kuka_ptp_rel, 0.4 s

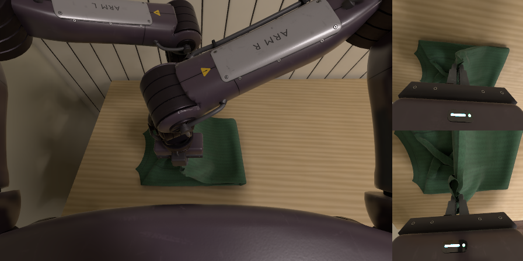R joints 116 4 -104 119 -68 17 24, 303 37 149, 0 -2 -100, 1 -100 2, 6. L joints 113 12 -116 88 -70 23 -15, 503 35 150, -1 0 -100, 0 -100 0, 5. Torso joints 706. Base. Head 0 58. Camera 125 0 602, 53 0 -85, 0 -100 0

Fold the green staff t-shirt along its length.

R: PTP_REL {A1 -2.42, A2 -6.37, A3 -1.37, A4 -6.19, A5 0.47, A6 -1.02, A7 0.41}
R: GRIP(6.9)
L: PTP_REL {A1 -1.43, A2 5.32, A3 -1.64, A4 3.37, A5 2.41, A6 -3.09, A7 -2.03}
L: GRIP(0.0)
